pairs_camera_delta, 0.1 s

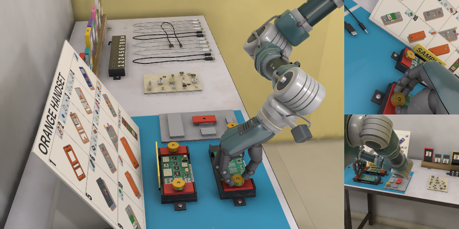R 138 133 846, 3 85 53, -100 2 1, 15, tips 7 32 123, 24 61 124, 6 63 124, -10 43 56, -22 42 51. Base. Camera 616, -2 -84 -54

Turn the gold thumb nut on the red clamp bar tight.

position x=-1 y=+0 z=-2 rotation rx=+1.0 ry=+21.8 rz=+14.1 grip=-15 thumb thumb_x=+15 thumb_y=+22 thumb_z=-8 index index_x=-2 index_y=-7 index_z=-3 middle middle_x=+0 middle_y=-10 middle_z=-4 ring ring_x=+0 ring_y=-1 ring_z=+1 little little_x=+1 little_y=-1 little_z=+1 | base forward=+0 left=+0 turn_left=+0.0
